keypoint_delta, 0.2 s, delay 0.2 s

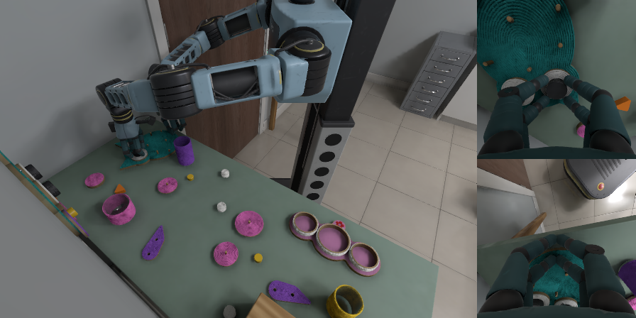R -247 594 740, -1 100 0, 69 0 -73, 0, tips 19 -6 130, 19 7 131, -19 6 129, -19 -8 129. L -355 580 611, 0 100 0, 21 0 -98, 21, tips 18 18 131, 19 -19 131, -19 -19 131, -19 19 131. Base. Camera 618, 0 72 70, 100 1 0

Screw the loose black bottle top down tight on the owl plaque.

R500504500501501501501501501t500501500i500497498m500498500r500503500 L499500500505501514498501485t500495500i500506500m500505500r500495500 B500500500
